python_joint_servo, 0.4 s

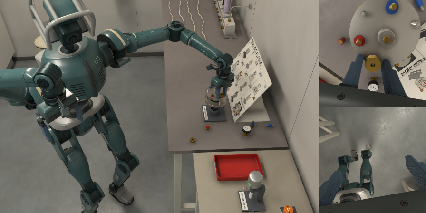R joints -16 139 42 91 -42 101 -148, 388 -278 543, 0 0 -100, 0 -100 0, 110. L joints 85 74 -95 75 -89 80 167, 452 538 178, 0 1 -100, 24 97 1, 33. Torso joints 433. Base. Camera 1142 -597 1337, -51 51 -69, 73 69 -3
right.servo_j([-0.288, 2.433, 0.734, 1.585, -0.730, 1.769, -2.585])
right.gripper.move(0.110)
left.servo_j([1.487, 1.287, -1.662, 1.303, -1.556, 1.398, 2.921])
left.gripper.move(0.033)
torso.move(0.433)
base.move(0.000, 0.000, 0.000)

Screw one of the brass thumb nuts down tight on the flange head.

left.servo_j([1.485, 1.287, -1.661, 1.303, -1.556, 1.397, 2.922])
left.gripper.move(0.000)
